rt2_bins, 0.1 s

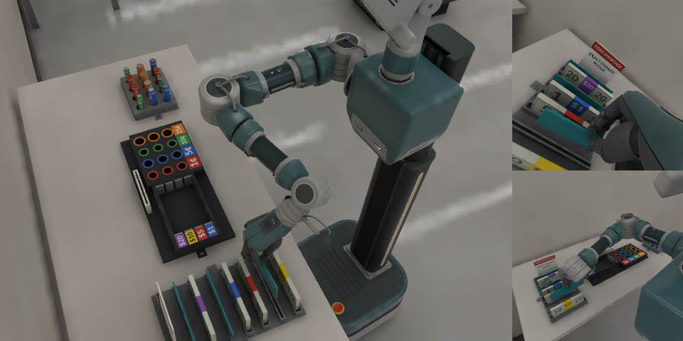R 476 112 113, 9 -2 -100, 99 -14 10, 0, tips 14 39 124, 23 53 126, 7 54 125, -10 40 58, -21 40 53. Base. Camera 784 588 1179, -32 -52 -79, -86 51 1

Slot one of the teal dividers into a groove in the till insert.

0 131 111 132 128 129 128 255 128 128 128 128 128 128 128 128 128 128 128 128 128 128 128 128 128 128
